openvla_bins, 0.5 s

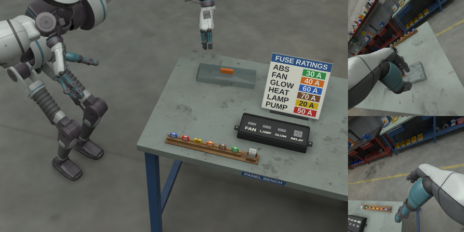R -332 -144 1766, 81 46 37, -34 88 -33, 119, tips 21 -14 152, 30 130 154, 6 130 155. L 160 -352 2220, 14 72 68, -1 -69 72, 34, tips 21 -31 153, 34 -85 155, 9 -85 155. Base. Camera 1494, -1 -70 -72

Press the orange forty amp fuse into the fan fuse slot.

128 128 128 128 128 128 255 128 128 128 128 128 128 128 128 128 129 139 123 126 137 133 73 128 128 128 128 128 128 128 128 128 128 128 128
